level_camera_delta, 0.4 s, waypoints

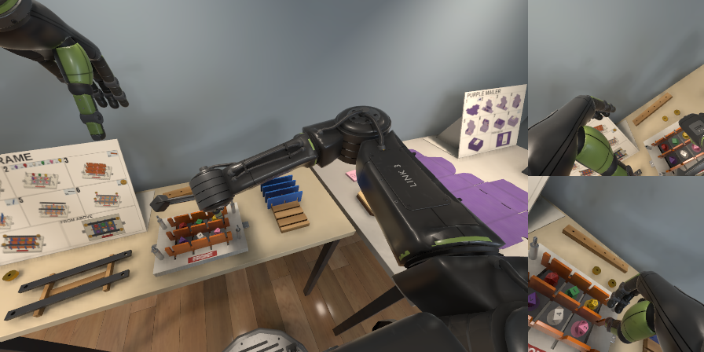R -131 439 328, 2 100 1, -26 -1 97, 12, tips 15 33 125, 24 60 125, 6 60 125, -10 40 66, -21 40 59. L -244 126 282, 0 100 0, 29 0 -96, 96, tips 15 12 123, 21 -106 124, 4 -106 125, -13 -107 122, -28 -104 102. Base. Camera 550, 0 68 74, 100 0 0

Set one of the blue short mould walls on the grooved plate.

R604492623498498501501t500500500i500499500m500501500r500500500l500499500 L500500500500500500500 B500500500
